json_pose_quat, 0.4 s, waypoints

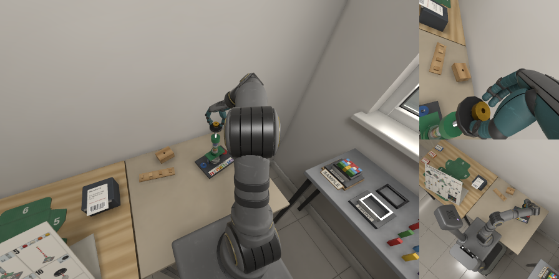R 487 -111 266, 0 3 -100, 69 72 2, 33, tips 13 16 104, 18 62 106, 4 62 105. Base. Camera 12 127 749, 62 -27 -74, -40 -92 0
{"arm": {"position": [0.487, -0.111, 0.266], "rotation": [0.006, -0.374, -0.927, -0.014], "gripper": 0.033, "thumb": [0.013, 0.016, 0.104], "index": [0.018, 0.062, 0.106], "middle": [0.004, 0.062, 0.105]}, "base": [0.000, 0.000, 0.000]}

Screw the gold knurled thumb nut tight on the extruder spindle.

{"arm": {"position": [0.486, -0.111, 0.266], "rotation": [0.015, -0.003, -1.000, -0.016], "gripper": 0.034}}
